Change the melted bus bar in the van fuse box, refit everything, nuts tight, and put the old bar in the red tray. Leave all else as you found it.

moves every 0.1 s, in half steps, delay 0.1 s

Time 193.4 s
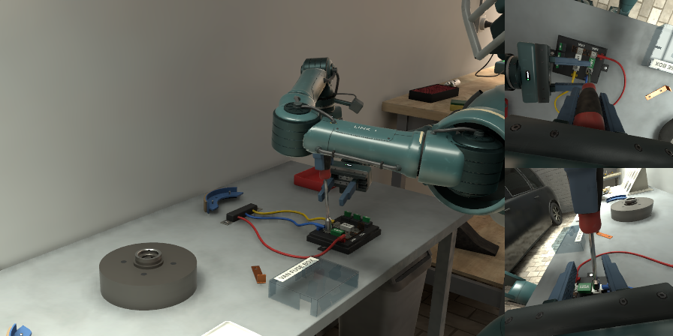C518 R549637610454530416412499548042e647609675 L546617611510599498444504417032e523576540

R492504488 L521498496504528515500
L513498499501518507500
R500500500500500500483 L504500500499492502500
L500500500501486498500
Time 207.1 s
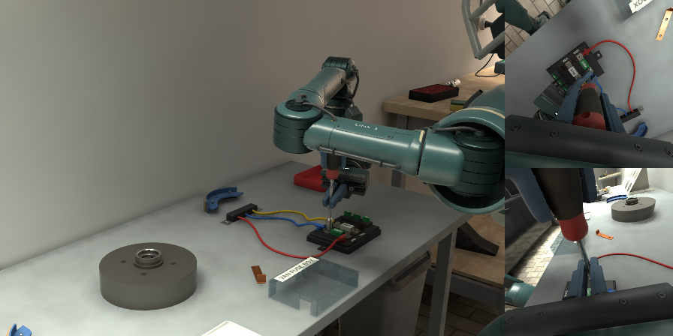C518 R548637608454529416412499548007e645610674 L550617610500600499402500483034e523575541

L501498498500388500500e500486496
L501498498500388500500
L501498498500388500500
L501498498500386500500
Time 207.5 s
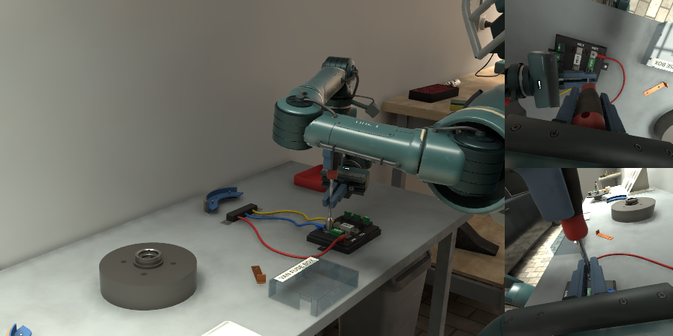C518 R548637608454529416412499548007e645610674 L550617610500600500448500415034e523573541

L501498498500388500500
L501498498500386500500
L503498499498386499500
L503498499498388499500
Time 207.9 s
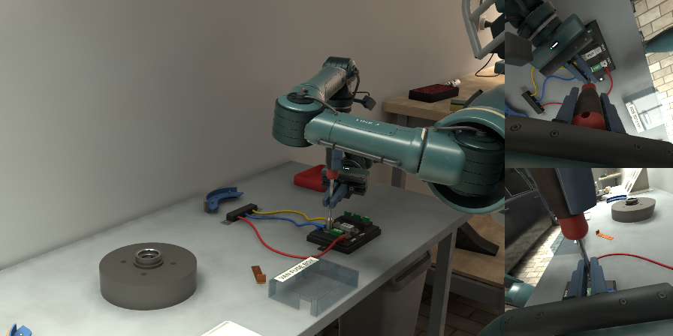C518 R548637608454529416412499548007e645610674 L550617610500600501530501405034e523572540

L503498499498388499500e504482502
L503498499498388499500
L503498499498386499500
L503498499498388499500
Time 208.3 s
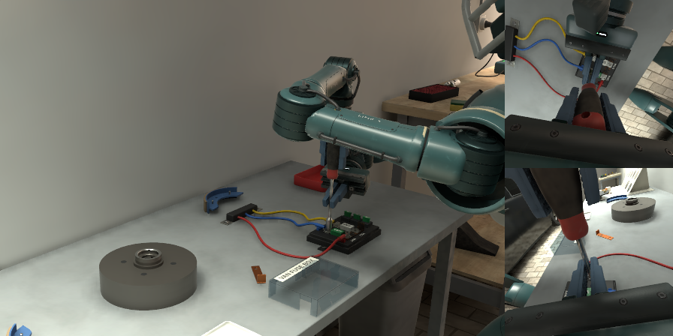C518 R548637608454529416412499548007e645610674 L550616610499600501592501461034e524569540

L503498499498388499500
L503498499498388499500
L503498499498388499500
L503498499498388499500
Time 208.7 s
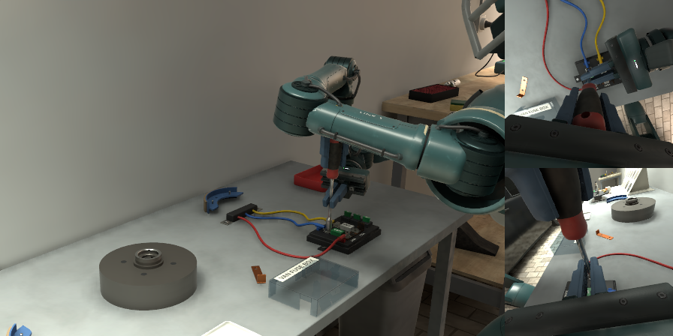C518 R548637608454529416412499548007e645610674 L550616610499600500590501544034e524566540

L502500501500386500500e505482502
L502500501500386500500
L502500501501388498500
L500500500501388498500
